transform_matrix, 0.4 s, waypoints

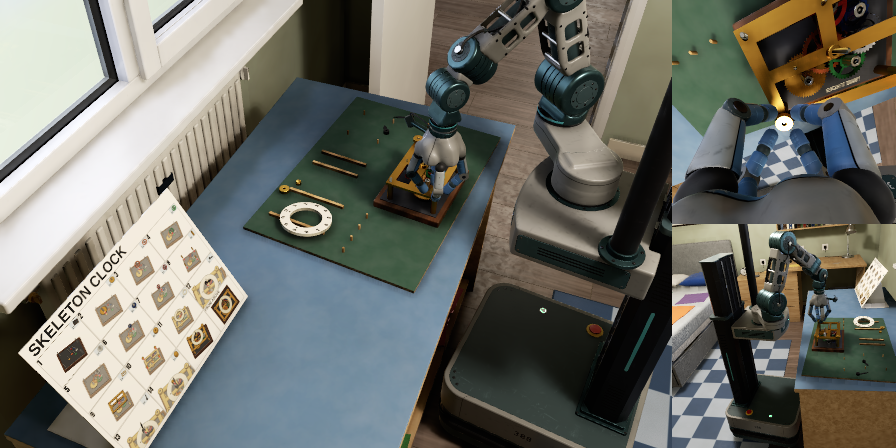R 371 113 111, -1 0 -100, -91 -42 1, 31, tips 0 -25 158, 25 0 157, 0 25 158, -26 0 158. Base. Camera -13 1253 1139, 35 -62 -70, -87 -49 0
matrix: 0.421 -0.907 -0.007 0.371 -0.907 -0.421 0.001 0.113 -0.004 0.006 -1.000 0.111; gripper: 0.031; thumb: 0.000 -0.025 0.158; index: 0.025 0.000 0.157; middle: 0.000 0.025 0.158; ring: -0.026 0.000 0.158
base: 0.000 0.000 0.000

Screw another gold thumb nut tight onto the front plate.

matrix: 0.519 -0.855 0.000 0.371 -0.855 -0.519 0.002 0.112 -0.001 -0.001 -1.000 0.105; gripper: 0.018; thumb: 0.000 -0.017 0.158; index: 0.019 0.000 0.157; middle: 0.000 0.018 0.158; ring: -0.020 0.000 0.158
